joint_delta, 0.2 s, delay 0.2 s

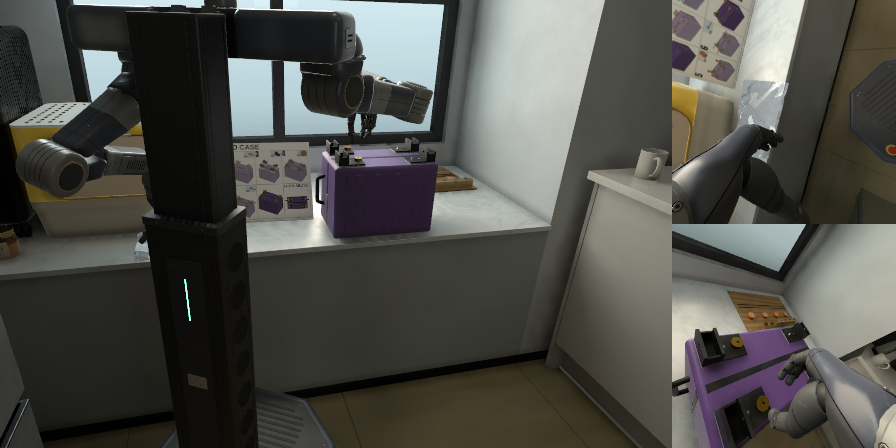R joints 20 80 -80 70 41 -84 73, 646 -128 1029, 1 0 -100, 91 -42 1, 42, tips 15 18 124, 24 75 125, 6 75 125, -10 40 66, -21 39 59. L joints -13 -57 17 129 0 -63 -1, 128 307 812, -44 26 -86, -90 -4 44, 96, tips 15 12 123, 21 -106 124, 4 -106 125, -13 -107 122, -28 -104 102. Torso joints 638. Base. Camera -827 -486 1392, 88 25 -41, 29 -96 3

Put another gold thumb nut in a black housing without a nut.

R501500500500500501500499t500500500i500500500m500500500r500500500l500500499 L501500498501498499501500 B502458536
